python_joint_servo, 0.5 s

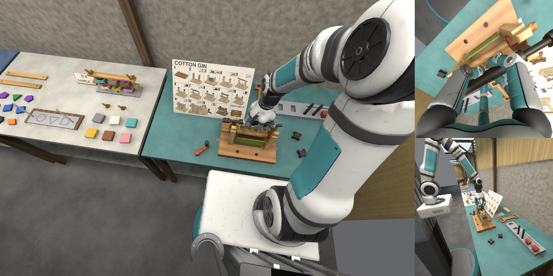R joints -7 15 132 -1 33 7, 437 44 1022, -1 -1 -100, 100 1 -1, 30, tips 0 -10 147, 27 -13 146, 17 24 146, -17 24 146, -36 -11 148. Torso joints 798. Base. Camera 3 197 1723, 43 7 -90, 16 -99 0
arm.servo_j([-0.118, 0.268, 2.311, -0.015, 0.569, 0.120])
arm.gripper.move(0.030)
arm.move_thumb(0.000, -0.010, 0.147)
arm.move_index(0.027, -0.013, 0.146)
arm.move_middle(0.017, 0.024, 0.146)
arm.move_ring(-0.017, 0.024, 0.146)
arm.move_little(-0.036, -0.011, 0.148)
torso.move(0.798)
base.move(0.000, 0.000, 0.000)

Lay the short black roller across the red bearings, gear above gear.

arm.servo_j([-0.085, 0.303, 2.321, 0.071, 0.513, 0.036])
arm.gripper.move(0.015)
arm.move_thumb(0.000, 0.002, 0.140)
arm.move_index(0.027, -0.012, 0.146)
arm.move_middle(0.014, 0.015, 0.142)
arm.move_ring(-0.016, 0.013, 0.142)
arm.move_little(-0.035, -0.009, 0.147)
